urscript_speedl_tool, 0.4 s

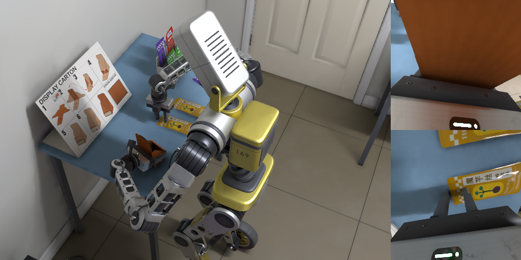R -121 1587 1445, 5 100 -2, 92 -6 -40, 32. L -135 1559 1245, 66 28 70, 73 0 -68, 83. Base. Camera 2363, 1 76 66, 100 -2 0

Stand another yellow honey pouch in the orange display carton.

speedl(in_tool([0.001, 0.001, 0.002, 0.00, 0.00, 0.00]), a=5) # right
rq_move(255) # right
speedl(in_tool([0.000, 0.000, 0.000, 0.00, 0.00, 0.00]), a=5) # left
rq_move(75) # left
set_base([0.000, 0.000, 0.000])
